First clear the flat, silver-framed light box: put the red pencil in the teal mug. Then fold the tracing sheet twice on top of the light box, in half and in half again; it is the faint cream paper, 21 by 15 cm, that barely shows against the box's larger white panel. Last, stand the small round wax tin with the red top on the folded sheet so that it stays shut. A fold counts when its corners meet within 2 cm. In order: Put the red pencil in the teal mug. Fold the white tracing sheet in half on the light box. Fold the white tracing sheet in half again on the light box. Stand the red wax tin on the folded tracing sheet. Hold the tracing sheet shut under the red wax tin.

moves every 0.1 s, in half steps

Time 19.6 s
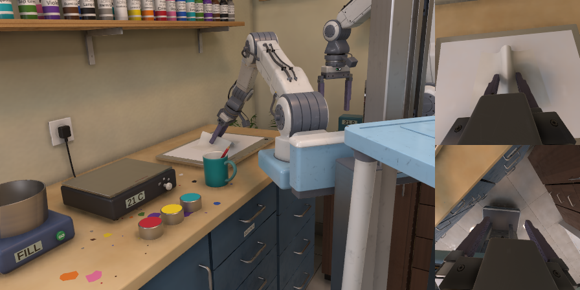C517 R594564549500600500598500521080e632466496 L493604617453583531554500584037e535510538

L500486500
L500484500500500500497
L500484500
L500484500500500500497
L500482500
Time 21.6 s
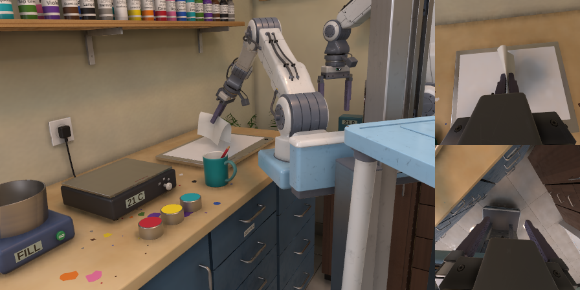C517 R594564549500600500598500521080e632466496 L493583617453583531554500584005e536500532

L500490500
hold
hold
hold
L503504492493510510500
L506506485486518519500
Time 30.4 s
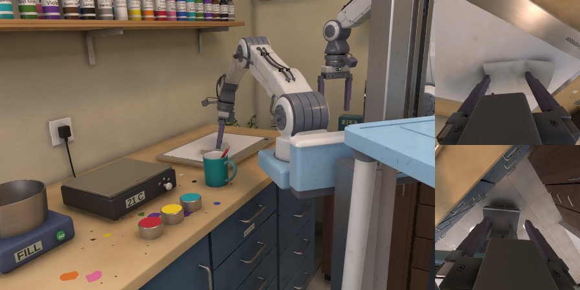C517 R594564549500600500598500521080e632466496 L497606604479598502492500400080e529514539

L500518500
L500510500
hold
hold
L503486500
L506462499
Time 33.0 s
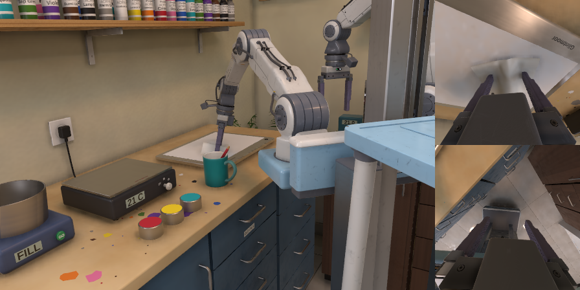C517 R594564549500600500598500521080e632466496 L496607598479598503489500401058e528508535

hold
L501510498500500500497
hold
hold
hold
L501510498498500499493
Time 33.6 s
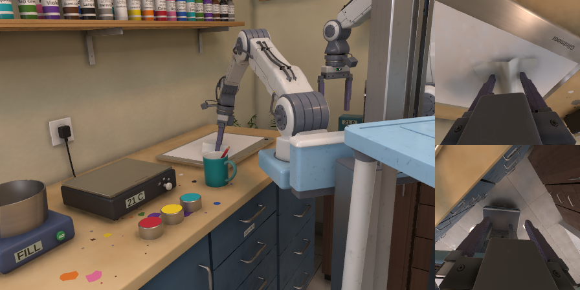C517 R594564549500600500598500521080e632466496 L496607598479598503489500401055e528508535

hold
L500510497498500499493
L500510497
L500510497500500500493
hold
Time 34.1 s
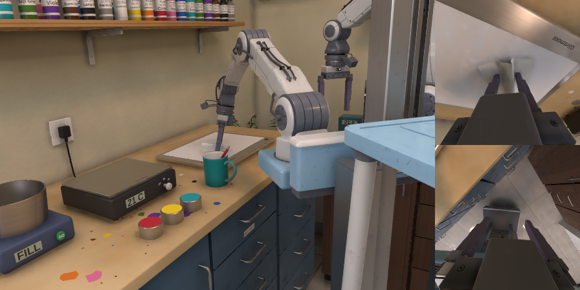C517 R594564549500600500598500521080e632466496 L496607598479598503489500401036e528508535

L500510497500500500493
hold
L501510498498500499493
hold
L501510498498500499493
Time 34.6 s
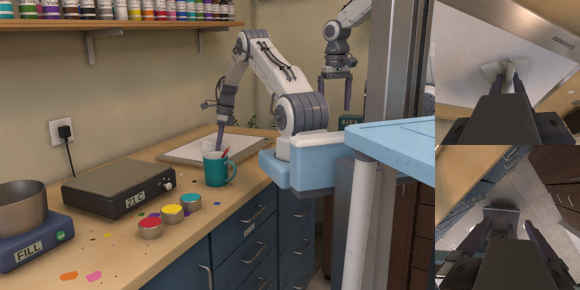C517 R594564549500600500598500521080e632466496 L496607598479598502489500401023e528508536

hold
L500510497500502500493
hold
L501510496500500500496
hold
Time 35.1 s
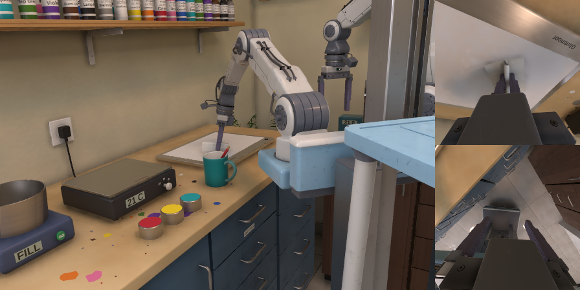C517 R594564549500600500598500521080e632466496 L496607598479598503488501401008e528508535

L501510496498500499497
hold
L501506496
L501490496
L501470496497500500497
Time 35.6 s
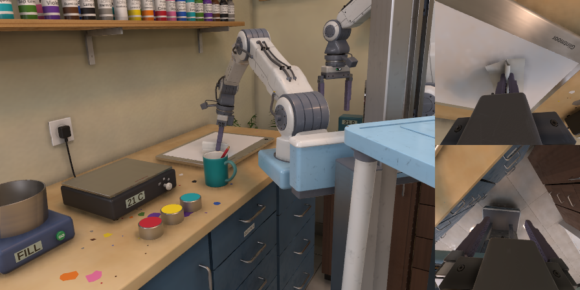C517 R594564549500600500598500521080e632466496 L496607598480598503488501401004e528507535

L500450497
L500436500
L500436500
L500444500
L500464500
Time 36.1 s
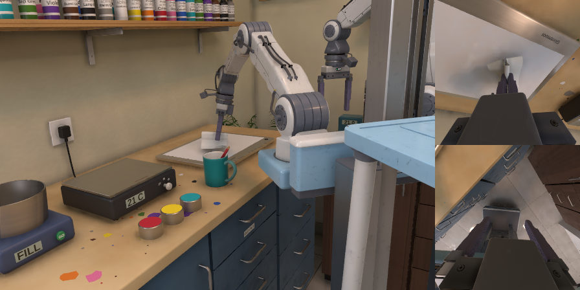C517 R594564549500600500598500521080e632466496 L496596597479598502488500401002e529502532

hold
hold
hold
hold
L504500505512492501500
L504500511524484505500
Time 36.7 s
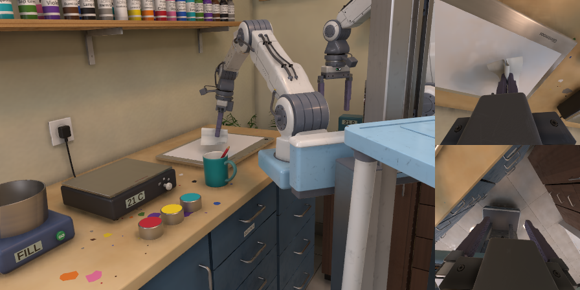C517 R594564549500600500598500521080e632466496 L496594598479598503489501401002e529501531

L506498515535478506500
L505496516538476509500
L505496516541476508500
L507494518541476508500
L508496516541476508500
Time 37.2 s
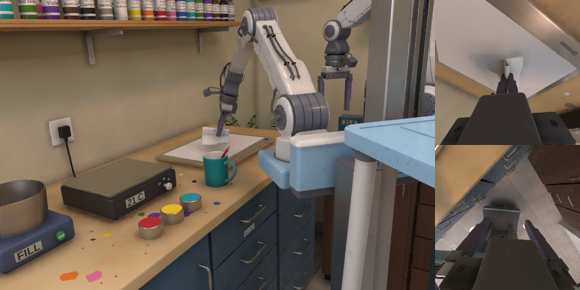C517 R594564549500600500598500521080e632466496 L497593600472593523503524403002e532493526

L506494515540476507500
L506496515537478507500
L505494514535478506500
L506496512534480505500
L506496512534480505500
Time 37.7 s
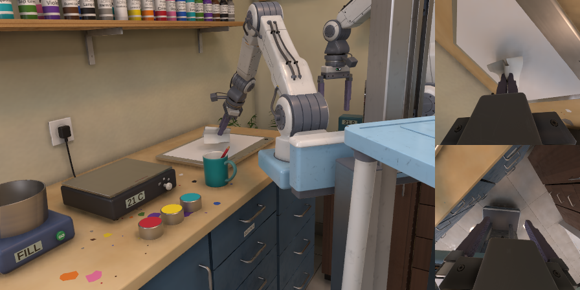C517 R594564549500600500598500521080e632466496 L499592604461582543517552416002e536490524

L506496512534480505500
L505494514535478506500
L505492514538476509500
L504490515541476508500
L506492515544476508500
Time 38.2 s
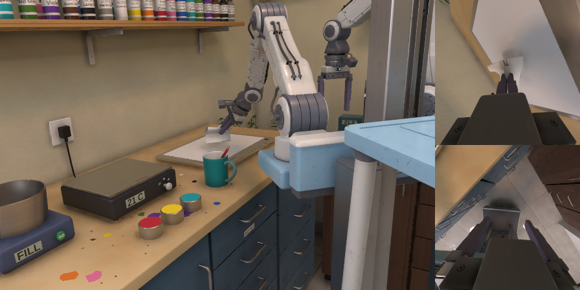C517 R594564549500600500598500521080e632466496 L499591606451569553525570433002e539491526

L505498514542476507500
L506508512541476508500
L503524510537478507500
L502542507535480506500
L499552504526484505500
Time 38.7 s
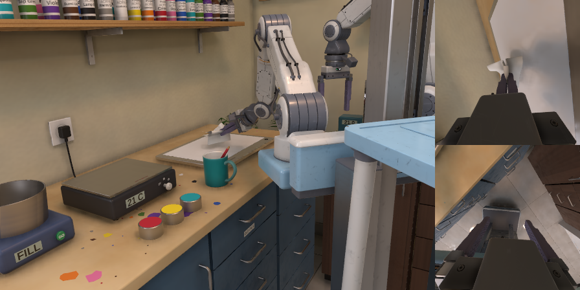C517 R594564549500600500598500521080e632466496 L500594608437547561530588463002e544500533

L500552503520488503500
L500534500
hold
hold
hold
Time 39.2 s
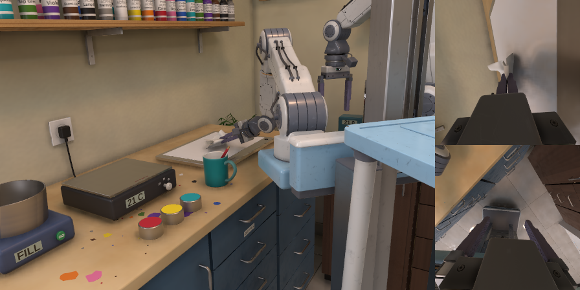C517 R594564549500600500598500521080e632466496 L500601609433541562530591473002e545508538

L500502500500500500536
hold
hold
hold
L498500499498500499500
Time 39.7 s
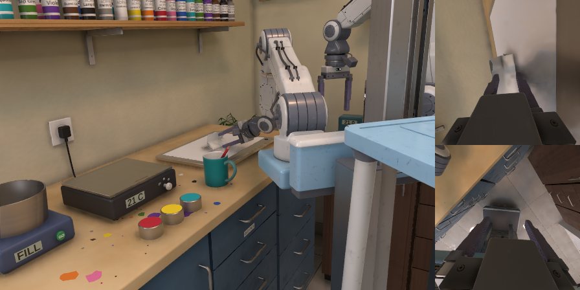C517 R594564549500600500598500521080e632466496 L500601609433541562530591473038e545508539

L496502502490500490500
L493502502481500481500
L494504505475500474500
L494504505473500470500
L495502504471500469500
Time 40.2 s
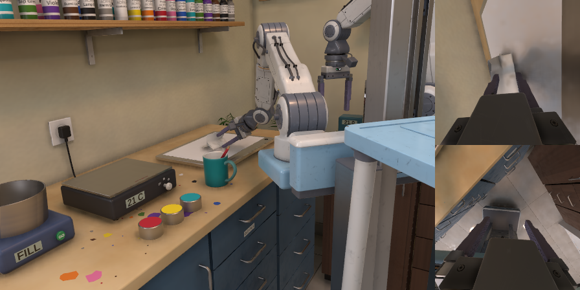C517 R594564549500600500598500521080e632466496 L499602609439556556541583462038e542503535

L497500500469500467500
L501496498471500469500
L506494499473500470500
L506492499476500472500
L507492498477502473500
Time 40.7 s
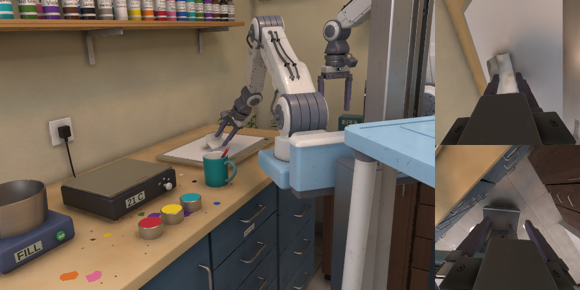C517 R594564549500600500598500521080e632466496 L499601609453578542558562447038e538499532

L507494498483502480500
hold
hold
hold
hold
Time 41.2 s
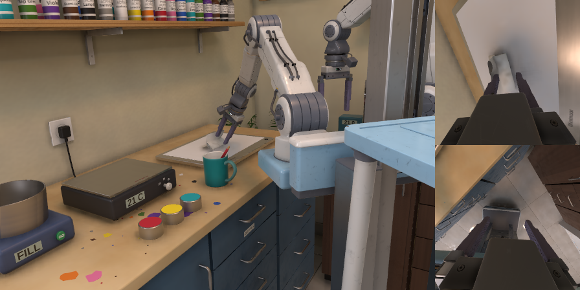C517 R594564549500600500598500521080e632466496 L500600609461585536562553442038e536499531

L505472494500500500540
L511442488500500500540
L517406478501498498534
L517390463
L507388440501494496500
